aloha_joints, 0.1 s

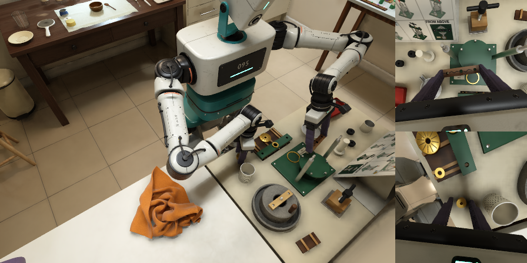R joints 75 24 -95 126 -108 89 41, 284 -55 22, 0 0 -100, 88 -48 0, 45. L joints 92 49 -90 126 -107 90 89, 435 190 130, 30 6 -95, 20 -98 0, 99. Torso joints 304. Base. Camera 665 -513 923, -51 33 -79, 53 85 1
[1.602, 0.851, -1.579, 2.192, -1.861, 1.563, 1.545, 0.77, 1.306, 0.425, -1.657, 2.202, -1.880, 1.560, 0.716, 0.36, 0.304, 0.000, 0.000, 0.000]

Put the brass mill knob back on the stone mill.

[1.602, 0.851, -1.579, 2.192, -1.861, 1.563, 1.545, 0.70, 1.299, 0.427, -1.665, 2.198, -1.894, 1.554, 0.713, 0.04, 0.304, 0.000, 0.000, 0.000]
